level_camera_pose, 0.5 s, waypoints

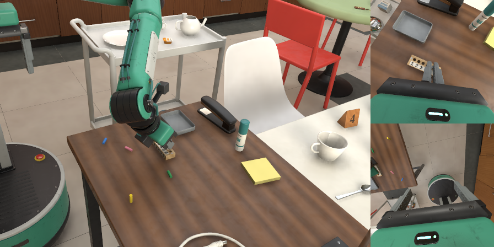R -335 328 581, 0 100 0, -85 0 -53, 110. L 1 572 700, 40 81 43, 73 0 -68, 5. Camera 1386, 5 58 81, 100 -8 0
R416582395500600500415500447110 L500643425540581543573500432005

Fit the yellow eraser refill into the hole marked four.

L500641424540581543572500431020
